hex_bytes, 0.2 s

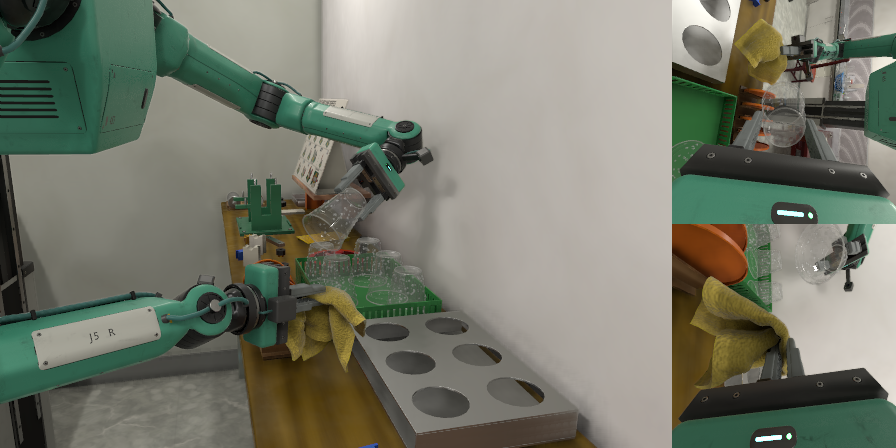R -30 303 785, 71 12 70, 4 -99 13, 8. L 31 200 1009, -56 49 -67, -57 -81 -11, 59. Base. Camera 452, 0 23 97, 100 0 0

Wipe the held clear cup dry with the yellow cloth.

8036A58768217EE81DF438857B084E9757118947B7800800800
